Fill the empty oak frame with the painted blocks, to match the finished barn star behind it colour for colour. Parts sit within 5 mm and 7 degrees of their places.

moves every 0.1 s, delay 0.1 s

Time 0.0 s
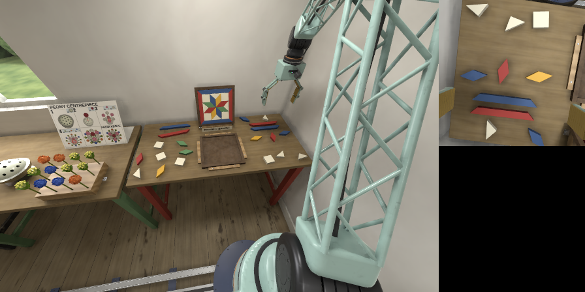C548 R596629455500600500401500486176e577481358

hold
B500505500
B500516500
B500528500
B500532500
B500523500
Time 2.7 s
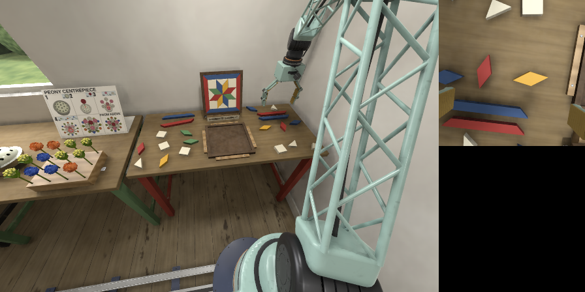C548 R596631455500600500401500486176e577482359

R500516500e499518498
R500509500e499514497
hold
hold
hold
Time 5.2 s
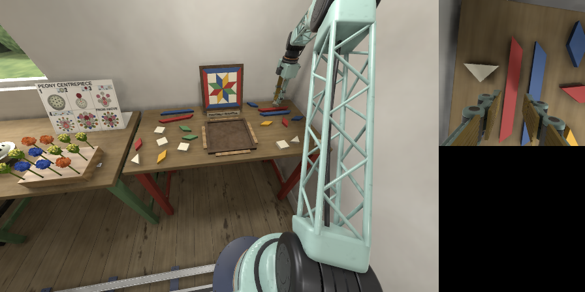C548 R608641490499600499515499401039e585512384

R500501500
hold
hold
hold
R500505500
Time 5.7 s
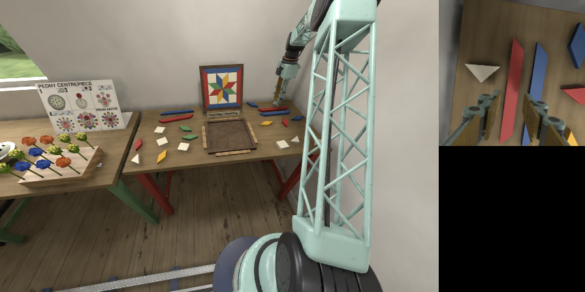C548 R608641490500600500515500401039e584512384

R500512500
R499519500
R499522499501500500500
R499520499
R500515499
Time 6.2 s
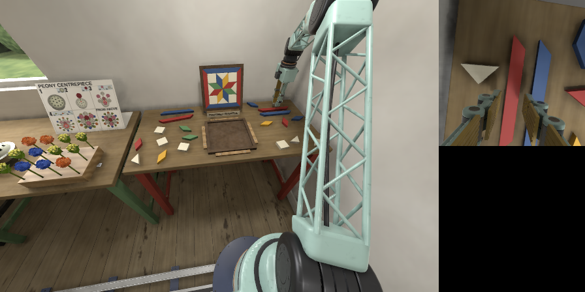C548 R608648490500600500515500401039e585514385

R500507500
hold
hold
hold
R500505500
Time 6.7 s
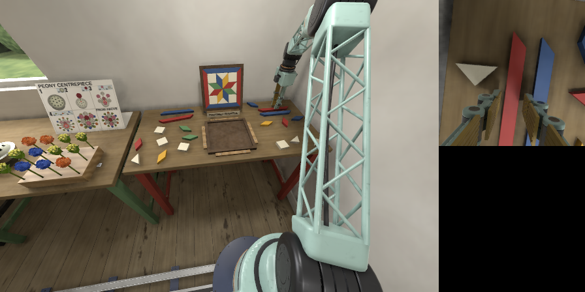C548 R608652490500600500515500401039e585515386

R499510500
R499513500
R500510500
R500506500
hold
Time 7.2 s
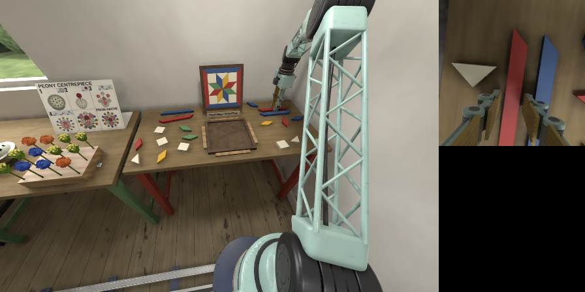C548 R608656490500600500515500401039e585517387

hold
R500500500500500500461
hold
hold
hold
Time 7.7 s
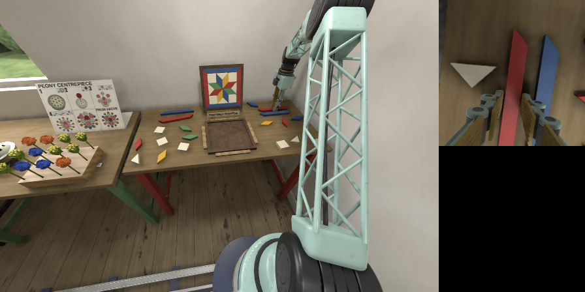C548 R608657490500600500515500401027e585517387

hold
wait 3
R500494500
R500487500
R499479498
R496475496500503500500
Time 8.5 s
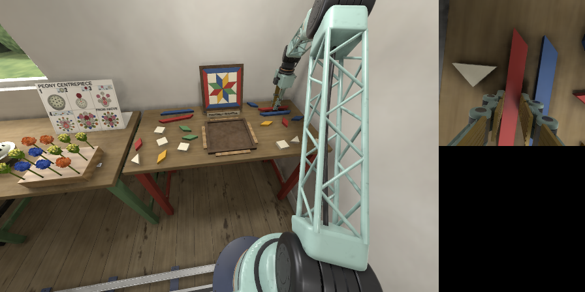C548 R608654490500600501515500401026e585516387

R488477488499509501500
R479484479499515501500
R469492468499522500500
R460496459499528500500
R456499454499532500500
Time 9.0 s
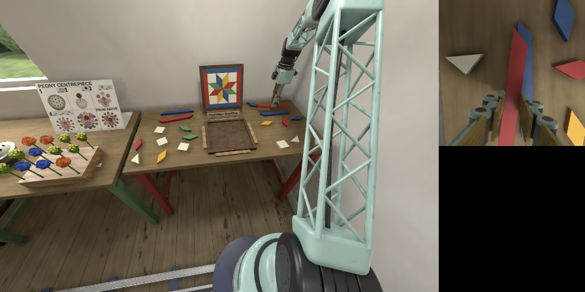C548 R599645481500600501492501400026e579503378

R454499452498533501500
R454499452497533502500
R454499452497533502500
R454499453497533502500
R454500453498533501500
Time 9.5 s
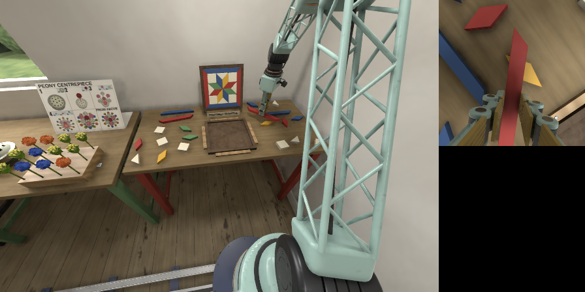C548 R575645455501600502435502424026e565484363

R455502453498533501500
R456504454498532502500
R462505461497527502500
R469507469497521502500
R481507481497514502500
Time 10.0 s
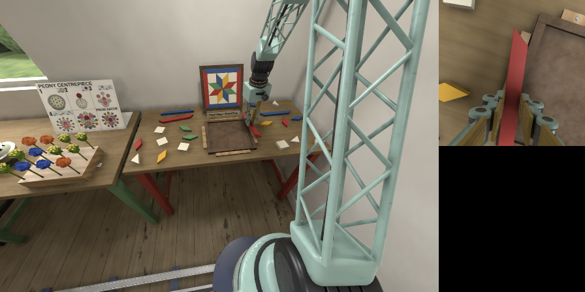C548 R551646431501600503404502473026e552473351

R491506491498507502500
R497503498
hold
hold
R501500500500500500500
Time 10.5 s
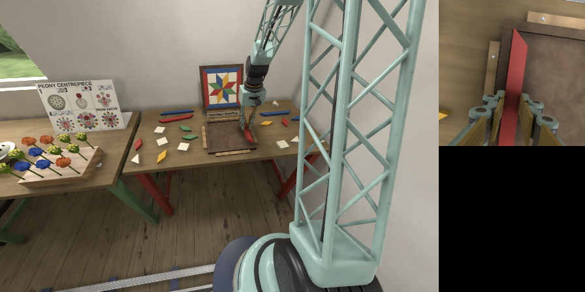C548 R546649425500600500401500486026e550473350

R500500500
R500501500
R501503500
R501506499
R500509499
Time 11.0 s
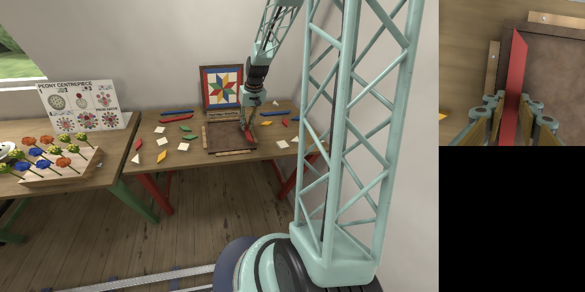C548 R546650425500600500401500486026e550473351

R500511500
R500511501
R501508500
R502504500
hold
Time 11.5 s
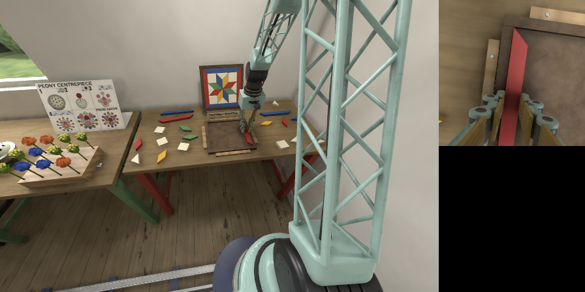C548 R546655425500600500401500486026e550476354

R501501500
R500501500501500499500
hold
hold
hold
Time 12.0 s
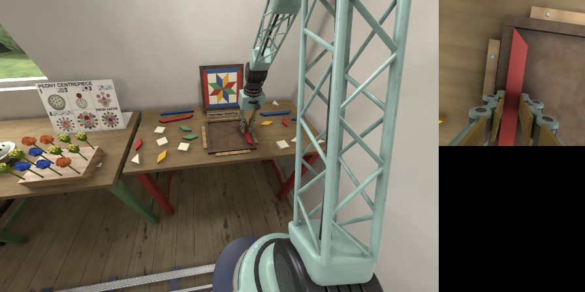C548 R546655425501600500401501487026e550476354

R501501500500500501510
R501501500500500500506
hold
hold
hold
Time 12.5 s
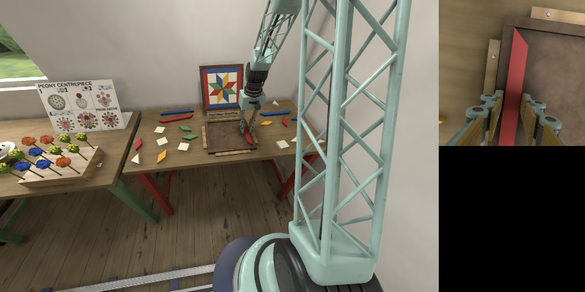C548 R547655425500600500401500487032e550476354

hold
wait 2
R500494500
R500487500500501500508
R503481502501502500500
R507480507500505500500
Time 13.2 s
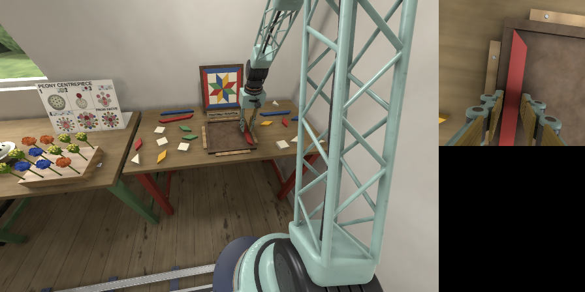C548 R547651425500600500401500488035e550475352

R518485515500513501500
R530493525500521501500
R542499534499529500500
R549500540499535500500
R553501543500537500500
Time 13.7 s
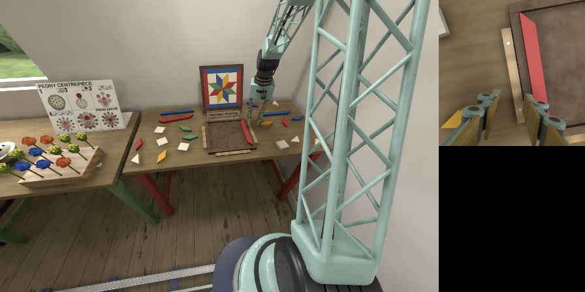C548 R562646438500600499403500524040e557476354

R553500544501537499500
R553501545501537498500
R553502544502537498500
R553504543502537498500
R551507542502536498500
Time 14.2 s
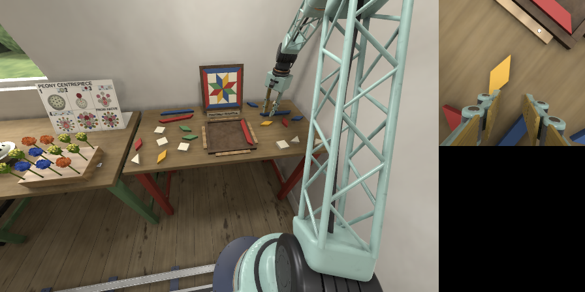C548 R590646461499600498442500581040e573489367

R544511537502531498500
R535513529502525498500
R522512519502516498500
R511510510503508498500
R504505504
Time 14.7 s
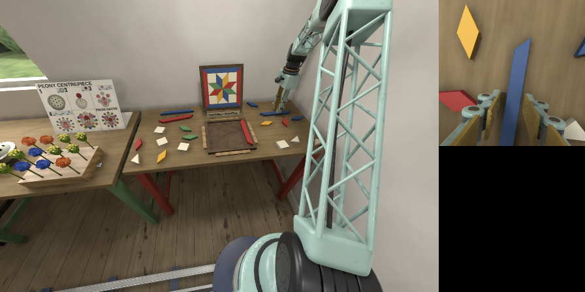C548 R608651476498600498484502599040e586505379

hold
hold
hold
R500505499
R500510499
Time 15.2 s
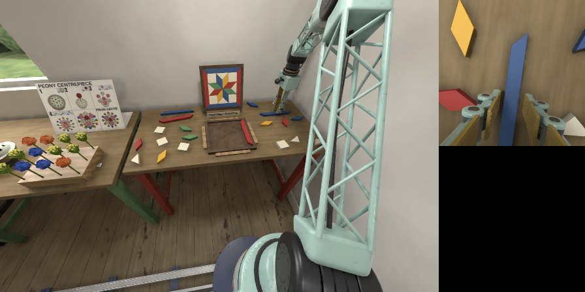C548 R609652477500600501485499599040e586505379

R500512500
R500510500
R500506500
R500502500500500500500
hold
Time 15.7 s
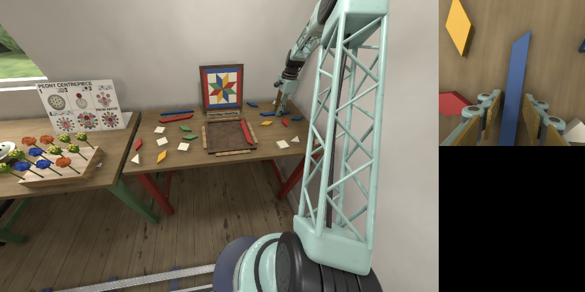C548 R609657477500600500485500599040e586507380

hold
R500500501500500500460
hold
hold
hold
hold
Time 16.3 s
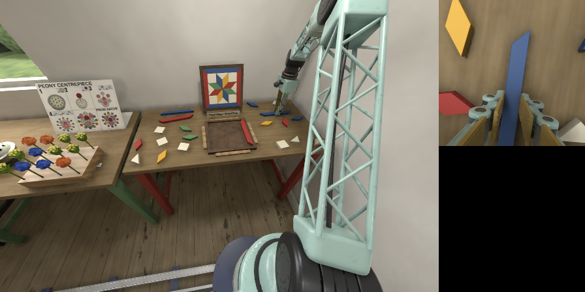C548 R609657477500600500485500599026e586508381

hold
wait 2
R500494500
R500487500
R498479499
R495476498
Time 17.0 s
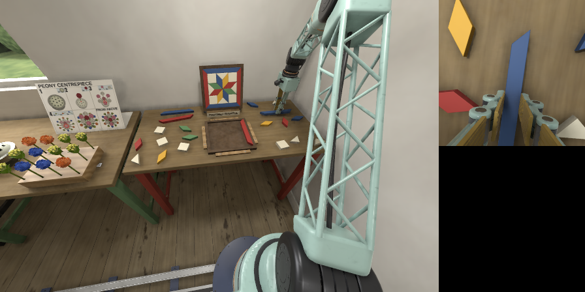C548 R609653477500600501485499599026e586506380

R485478495
R473484492
R459492488
R448497484
R442499482
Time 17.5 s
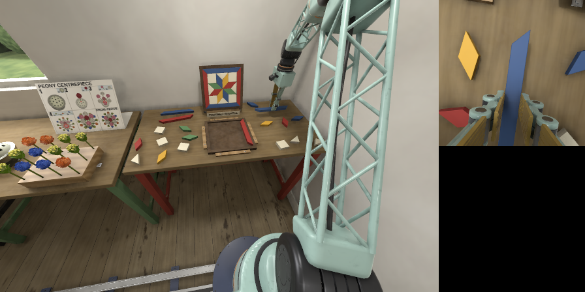C548 R595645472500600501485499599026e579498374

R440500482
R440500482
R441500482
R441499482499501502500
R440500482
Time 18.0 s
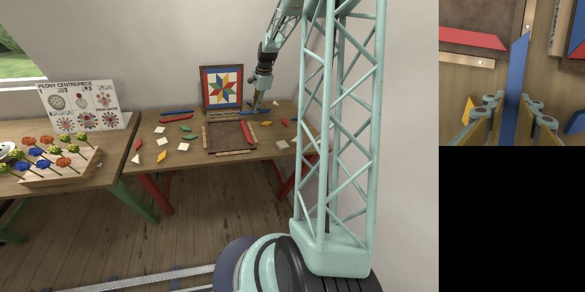C548 R562645463501600501485499599026e560489368

R440499482
R440500483
R441502482
R443504483
R450506485
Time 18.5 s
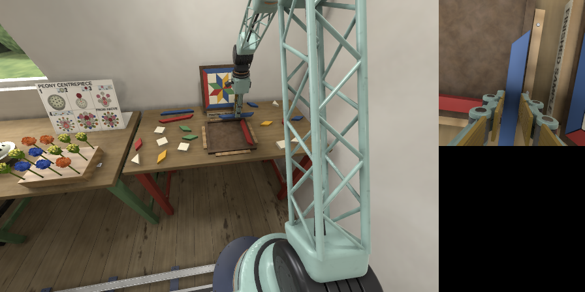C548 R530645453501600501486499599026e543484363

R461507489
R476507493
R488506496
R496503499
hold
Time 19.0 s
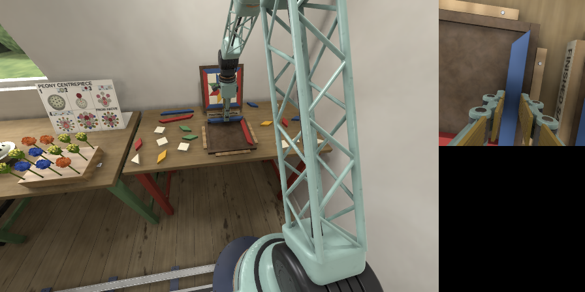C548 R515649448500600500486500599026e532485362

hold
hold
R500502500500501499500
R500504500
R500507500
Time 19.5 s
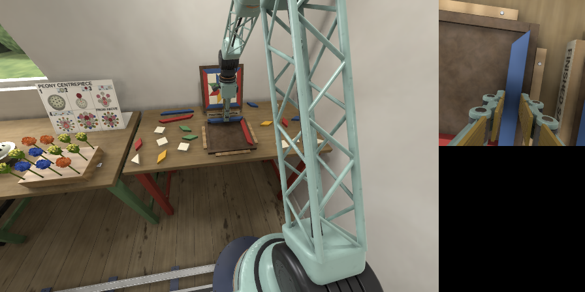C548 R515649448500600500487500599026e533485362

R500510499
R500511500
R500510500
R501506501
R501503502
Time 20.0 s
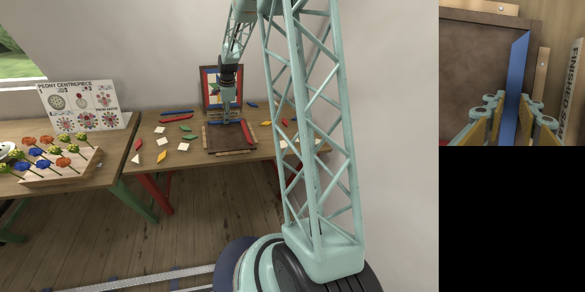C548 R515654448501600500487500599026e532488365

hold
hold
hold
R500501500500500500510
R500501500500500500506
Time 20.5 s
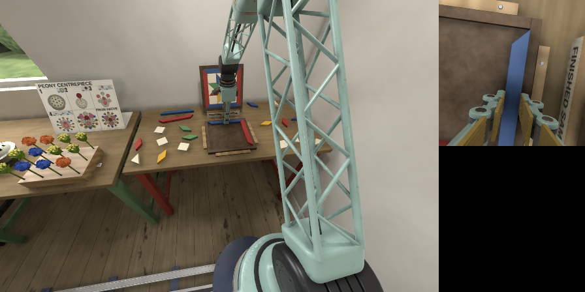C548 R515655449500600500487500599026e532488365

hold
hold
hold
hold
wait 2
R500493500
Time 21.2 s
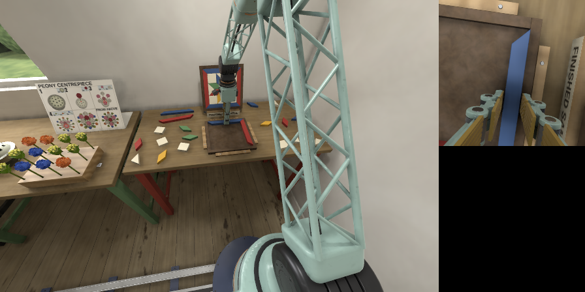C548 R515655449500600500487500599032e532488365

R500487500500500500508
R497481501
R490481503
R476485507
R462492510
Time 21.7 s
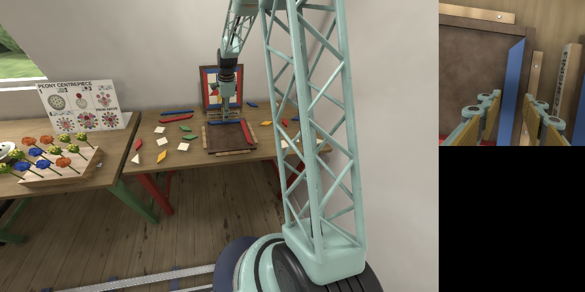C548 R512647450500600501487499599040e532485362

R447499512499499499500
R438501511
R432502510
R432500509501499501500
R431500512
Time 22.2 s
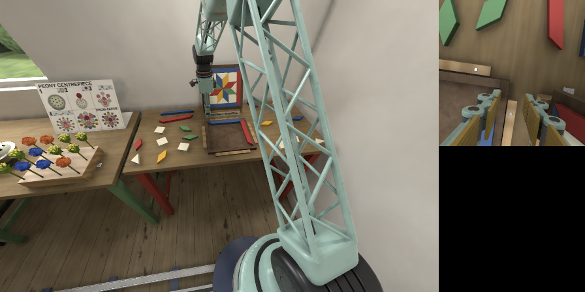C548 R482646455502600499486501599040e516492365

R433501516501499502500
R434502521501499502500
R436502526501499502500
R440505533501499502500
R445509537501499502500
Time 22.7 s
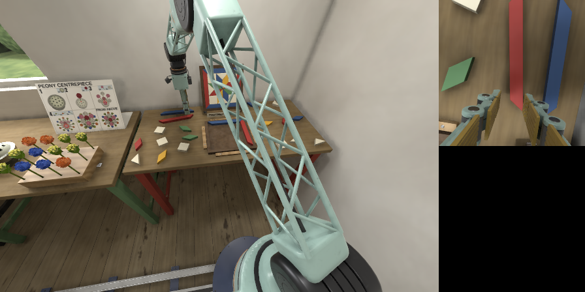C548 R446645466502600499484501599040e495508371

R454513535
R465514530502499502500
R479513521
R489510512
R496505505
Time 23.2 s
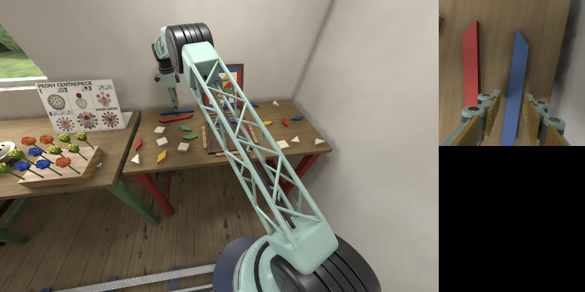C548 R427651480502600498483502598040e482537382

R500502502502500502500
hold
hold
R499505499
R499510498
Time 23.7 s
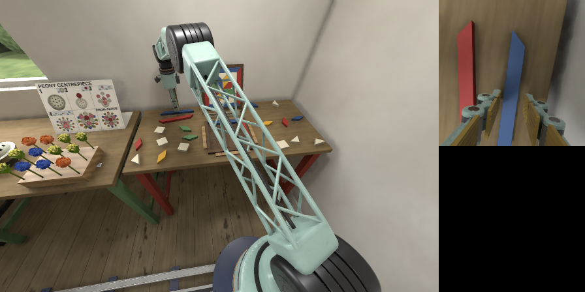C548 R427652481500600500483500598040e482537382

R500512499
R500510500
R500506500
R500503500
hold
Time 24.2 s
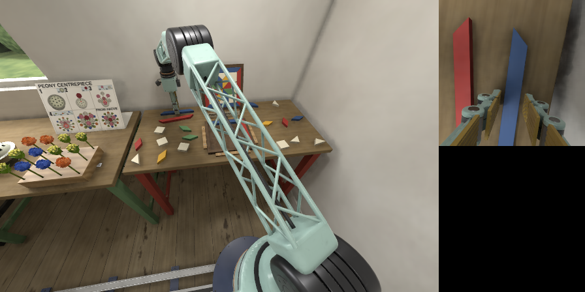C548 R427657481500600500483500598040e482538382

R500500500500499500460
R500500500
R500500500500500500500
hold
hold
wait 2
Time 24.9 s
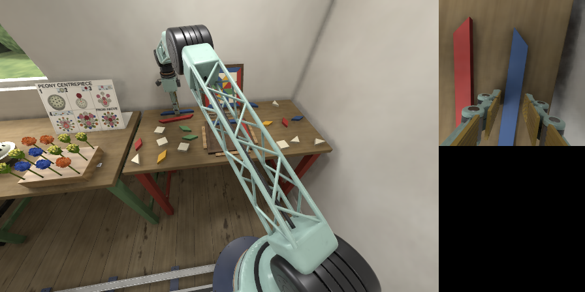C548 R427657481500600500482500598040e482538382

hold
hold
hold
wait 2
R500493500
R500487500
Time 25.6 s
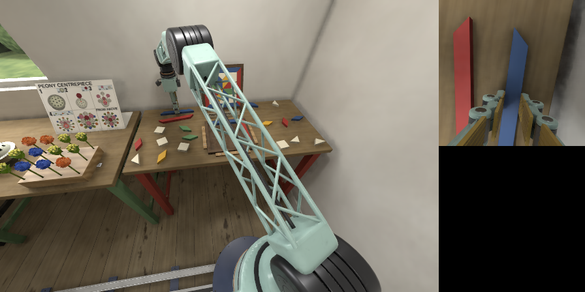C548 R427657481500600500482500598026e482538382

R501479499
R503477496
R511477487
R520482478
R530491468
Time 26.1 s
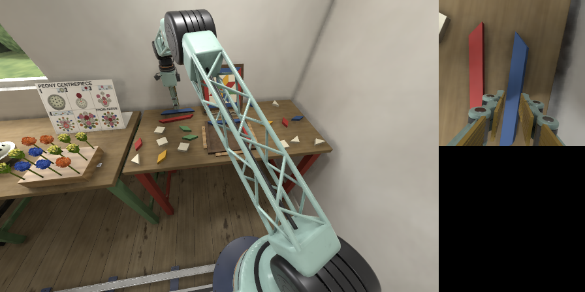C548 R430646477500600501482499598026e484529379

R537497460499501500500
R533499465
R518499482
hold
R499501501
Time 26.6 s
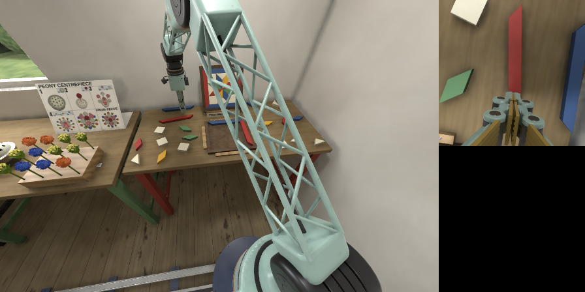C548 R444645462498600502483498599000e494506368

hold
hold
R501497506500500500540
R501493514
R502489528
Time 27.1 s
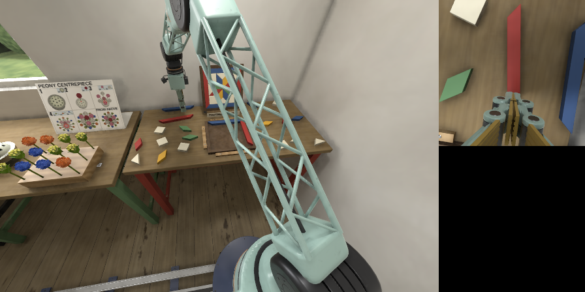C548 R444644464499600501483499599000e493508369

R502489536499499499500
R502491531
R501493520
R501495509
hold
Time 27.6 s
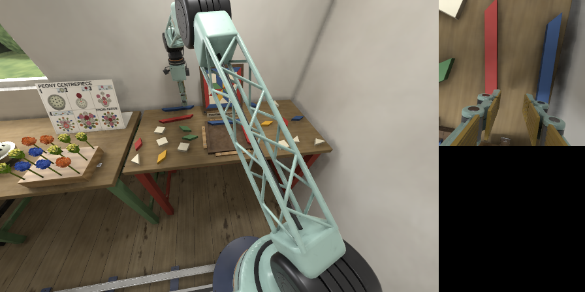C548 R444638478500600499482501598040e494519377

hold
hold
B500501500
B500509500
B500523500
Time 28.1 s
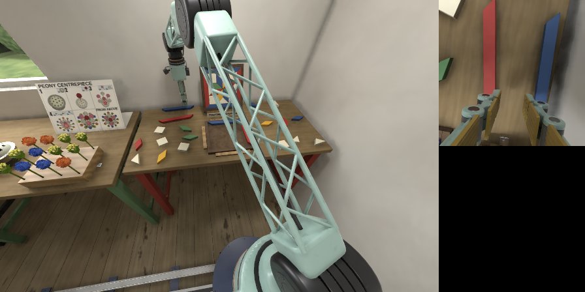C548 R444638478500600500482500598040e494519377

B500538501
B500546501
B500546501
B500537500
B500523500
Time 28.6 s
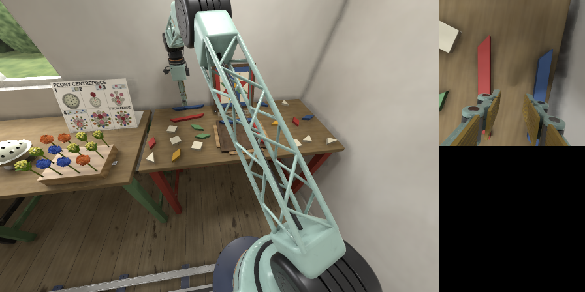C548 R445638478500600500482500598040e496518377

hold
hold
hold
hold
hold
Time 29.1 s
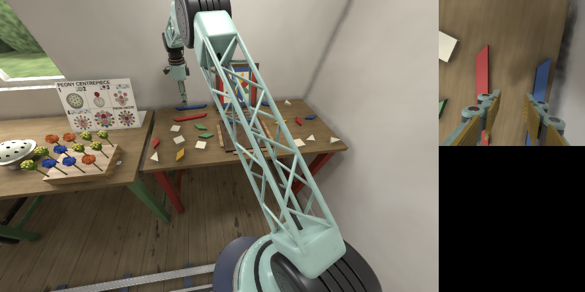C548 R445638478500600500482500598040e494519377

R500504503501500499500
R501509507501500497500
R501517517503500494500
R502521526505499491500
R503523529506499490500
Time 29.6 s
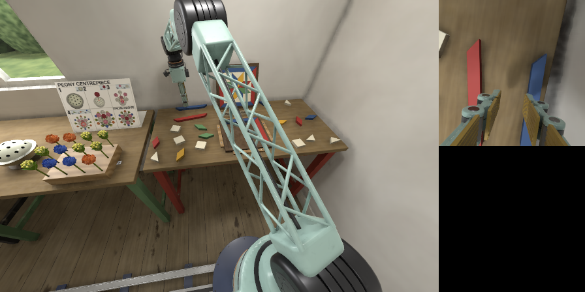C548 R445643484506600503482498598040e492523379

R502522528507500490500
R501517520506500492500
R500512511504499495500
R501505505
hold
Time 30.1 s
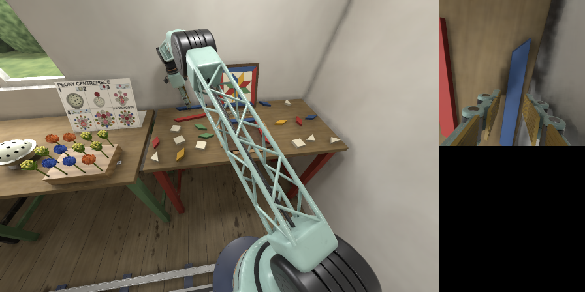C548 R446652494519598509480495598040e484541385

hold
R500505500502500500500
R502509501
R503511501
R502510502
